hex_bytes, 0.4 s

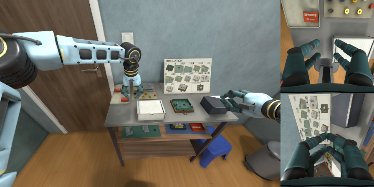R 388 271 316, -5 47 88, 2 88 -47, 0, tips 19 -7 130, 19 5 130, -19 5 130, -19 -7 131. L -41 312 403, 0 99 14, 100 0 5, 32, tips 19 24 131, 19 -24 131, -19 -24 131, -19 24 131. Base. Camera 429, 0 61 80, 100 0 0

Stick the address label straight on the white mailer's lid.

3467EA8DF68C80581EFF1800800800800800800800800800800800800800800800800800800B6F800800800800800800800800800800800800800800800
